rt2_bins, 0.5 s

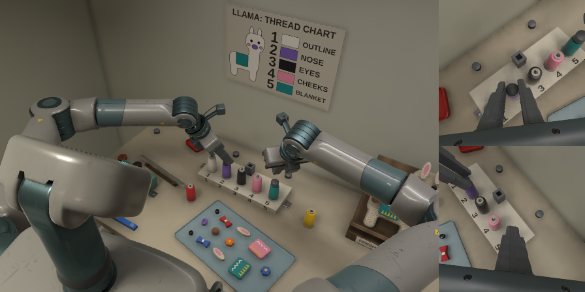R 668 -148 141, 43 25 -87, 50 -86 0, 0. L 709 20 103, 36 -35 -86, -71 -71 0, 23. Base. Camera -134 -248 921, 71 25 -65, 32 -95 -1

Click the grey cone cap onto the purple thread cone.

0 128 128 128 128 128 128 255 128 127 131 128 128 128 180 128 128 128
